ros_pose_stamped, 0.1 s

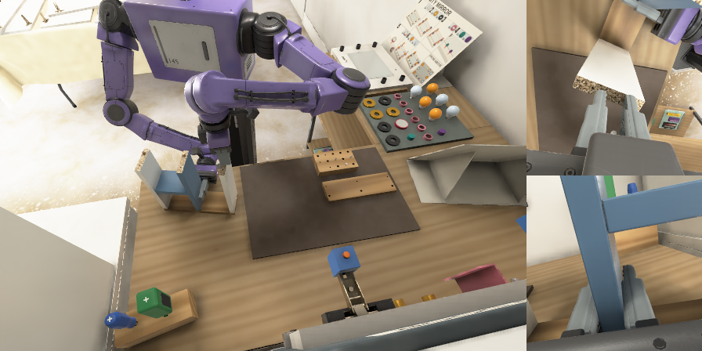R 452 85 67, 98 17 7, 17 -99 0, 20. L 413 201 267, -1 0 -100, -92 -40 0, 18. Base. Camera 794 414 799, -54 -15 -83, -24 97 -2
right_pose: {position: {x: 0.4515, y: 0.0850, z: 0.0666}, orientation: {x: -0.678, y: -0.057, z: -0.730, w: 0.062}}
right_gripper: {position: 0.0203}
left_pose: {position: {x: 0.4127, y: 0.2007, z: 0.2667}, orientation: {x: -0.835, y: 0.550, z: 0.003, w: 0.000}}
left_gripper: {position: 0.0185}
base: {forward: 0.0000, left: 0.0000, turn_left: 0.000}

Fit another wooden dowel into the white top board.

right_pose: {position: {x: 0.4517, y: 0.0845, z: 0.0651}, orientation: {x: -0.680, y: -0.058, z: -0.729, w: 0.061}}
right_gripper: {position: 0.0000}
left_pose: {position: {x: 0.4124, y: 0.2036, z: 0.2906}, orientation: {x: -0.835, y: 0.550, z: 0.001, w: 0.004}}
left_gripper: {position: 0.0183}
